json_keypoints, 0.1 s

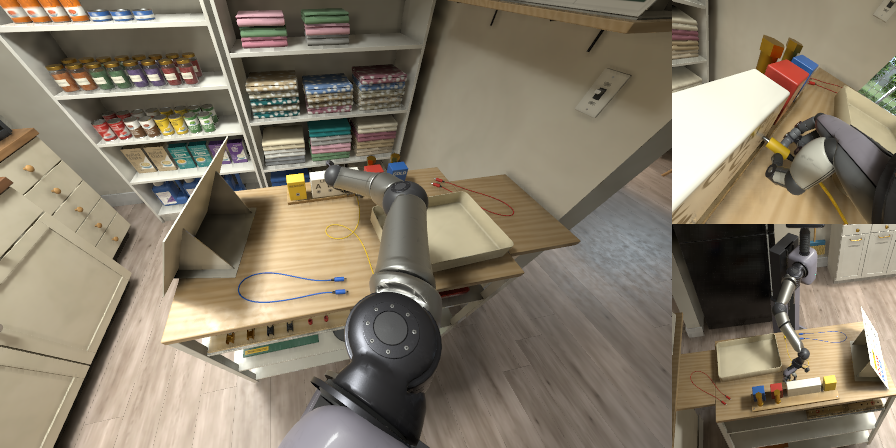R 377 -677 886, 27 -27 -93, -71 -70 0, 3, tips 16 27 91, 16 48 92, 5 37 53, -8 36 48. Base. Head -58 49. Camera 91 -70 1472, 34 -56 -75, -85 -52 0
{"arm": {"points": [345.1, -645.0, 996.8, 385.3, -668.9, 885.6, 368.6, -685.4, 885.6], "thumb": [15.6, 26.7, 90.7], "index": [15.8, 48.0, 91.6], "middle": [5.2, 37.5, 52.9], "ring": [-8.4, 36.4, 47.5]}, "base": [0.0, 0.0, 0.000], "head": [-1.020, 0.852]}

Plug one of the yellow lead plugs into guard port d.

{"arm": {"points": [347.7, -647.9, 996.7, 386.7, -673.2, 885.6, 372.5, -687.3, 885.6], "thumb": [16.1, 31.6, 89.2], "index": [16.8, 43.8, 89.5], "middle": [5.2, 37.5, 52.8], "ring": [-8.3, 36.4, 47.6]}}
